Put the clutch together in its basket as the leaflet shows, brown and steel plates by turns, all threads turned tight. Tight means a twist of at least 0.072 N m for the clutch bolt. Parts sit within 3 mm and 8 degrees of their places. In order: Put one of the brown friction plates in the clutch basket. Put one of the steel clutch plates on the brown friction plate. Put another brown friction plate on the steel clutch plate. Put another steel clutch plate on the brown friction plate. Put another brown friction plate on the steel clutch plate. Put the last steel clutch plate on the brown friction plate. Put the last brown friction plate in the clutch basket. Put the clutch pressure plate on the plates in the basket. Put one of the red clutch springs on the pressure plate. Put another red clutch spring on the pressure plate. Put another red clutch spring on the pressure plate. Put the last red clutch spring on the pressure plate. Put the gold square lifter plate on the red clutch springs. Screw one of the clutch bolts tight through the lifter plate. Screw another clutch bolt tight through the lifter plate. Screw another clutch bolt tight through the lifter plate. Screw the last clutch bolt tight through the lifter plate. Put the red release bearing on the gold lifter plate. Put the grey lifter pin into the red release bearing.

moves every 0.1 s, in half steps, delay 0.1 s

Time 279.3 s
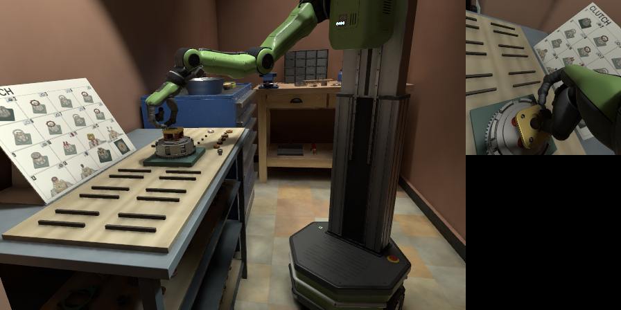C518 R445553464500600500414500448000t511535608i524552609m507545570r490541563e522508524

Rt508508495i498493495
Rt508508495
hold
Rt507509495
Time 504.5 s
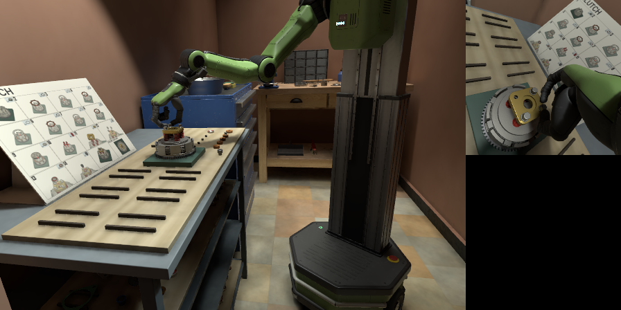C518 R446554473500600500412500453004t514532607i522558609m507544570r490542562e525515530

Rt502500500i496503500m499499504r500498504
hold
Rt503500500i498494500
R500500500i500494500r500500501
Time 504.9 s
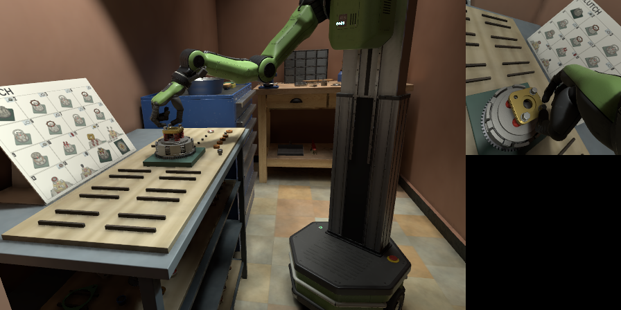C518 R446553473500600500412500453006t516532607i519561608m506543574r490540565e525515530

Ri501494499
Rt501501499i500499499
Rt501504498i500497498m500500499r500500499
Rt501505498i501496498m500500497r500500497
Ri501496498
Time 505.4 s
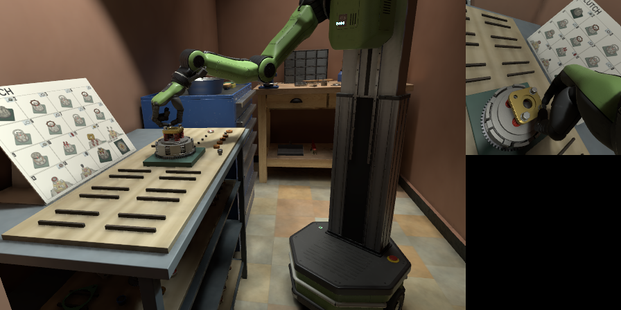C518 R446554473500600500412500453001t517533606i519555608m506543573r490540565e525515530

Rt501504498i501495497m500500497r500500497
Rt501505498m500500497r500500497
Rt501506497i501494497m500500497
Ri501493496m500500497r500500497
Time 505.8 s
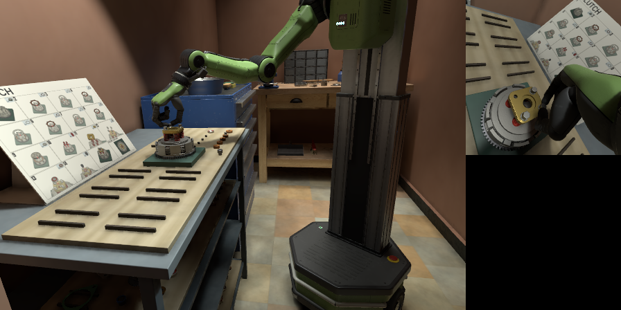C518 R446554473500600500412500453001t517534607i519555608m506543569r490540561e525515530

Rm500500497
Rm500500497r500501497
Rm500500497
hold
